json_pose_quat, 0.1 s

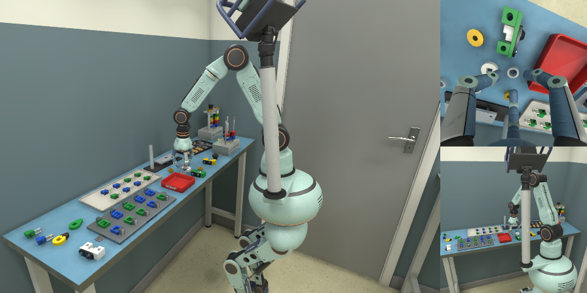R 366 143 54, 0 0 -100, 20 98 1, 39, tips 0 -28 146, 24 14 146, -24 14 146. Base. Camera -302 1072 597, 42 -83 -36, -89 -46 3
{"arm": {"position": [0.366, 0.143, 0.054], "rotation": [0.001, 0.101, 0.995, 0.002], "gripper": 0.039, "thumb": [0.000, -0.028, 0.146], "index": [0.024, 0.014, 0.146], "middle": [-0.024, 0.014, 0.146]}, "base": [0.000, 0.000, 0.000]}

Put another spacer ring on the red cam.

{"arm": {"position": [0.366, 0.143, 0.052], "index": [0.023, 0.013, 0.146], "middle": [-0.024, 0.013, 0.146]}}
